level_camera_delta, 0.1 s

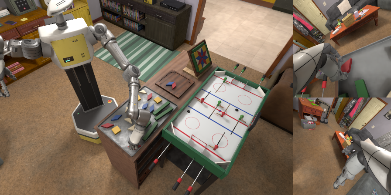R -735 692 650, 0 100 0, 5 0 -100, 104, tips 9 -10 133, 25 112 135, 7 113 135, -11 113 131. L -81 1090 493, -1 100 -2, 43 2 90, 26, tips 14 -22 134, 17 -80 136, 7 -47 80, -11 -44 71. Base. Camera 1129, 0 77 64, 100 0 0

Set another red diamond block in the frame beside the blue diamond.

R500500500 L500511500500500500499t500500500i500500500m500500500r500501499 B500500500
